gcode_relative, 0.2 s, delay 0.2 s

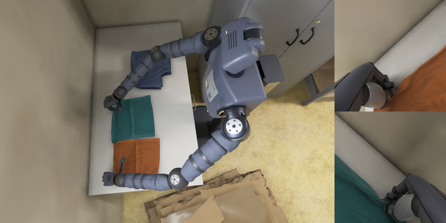R 703 -107 817, 3 2 -100, 100 8 3, 0, tips 14 36 125, 22 52 126, 4 51 125, -13 48 122, -28 49 110. L 709 330 817, 3 -2 -100, -99 16 -3, 0, tips 13 -49 120, 22 -49 125, 3 -47 123, -13 -47 122, -28 -49 110. Base. Camera 355 384 2025, -2 -33 -94, -99 12 -2

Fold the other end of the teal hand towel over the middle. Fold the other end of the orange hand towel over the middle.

T1 G91 G1 X-1.0 Y-0.2 Z7.4 A0.0 B0.0 C0.0 S0.0
T1 M100 (thumb) 0.1 1.4 0.2
T2 G91 G1 X-1.8 Y0.7 Z7.1
